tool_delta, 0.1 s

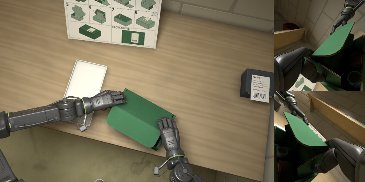R 100 1077 215, -9 78 62, -23 -62 75, 45, tips 12 11 104, 18 68 105, 3 67 106, -10 67 102, -24 69 92. L -69 1076 310, 59 77 24, -76 63 -18, 41, tips 12 -14 103, 17 -68 105, 3 -66 105, -10 -68 102, -22 -59 95. Base. Camera 2043, 0 95 32, 100 0 0

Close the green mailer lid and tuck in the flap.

R500500500500500500485t500502500i500498500m500500500r500500500l500500500 L498500497500500500498t501500500i500502500m500497500r500497500l499495499 B500500500
